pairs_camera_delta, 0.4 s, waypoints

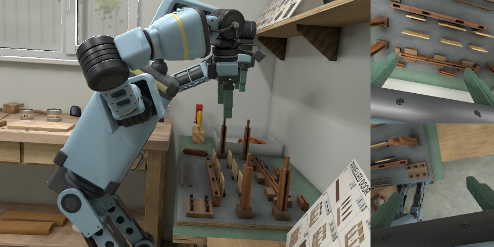R 103 -46 901, 2 94 35, 3 35 -94, 110. L 205 -137 1290, -6 98 18, 0 -18 98, 110. Base. Camera 504, 6 -98 -18

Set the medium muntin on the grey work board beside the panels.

R: position x=+24 y=+57 z=-25 rotation rx=+11.0 ry=-6.4 rz=-6.7 | L: position x=+0 y=+0 z=+0 | base forward=+0 left=+0 turn_left=+0.0
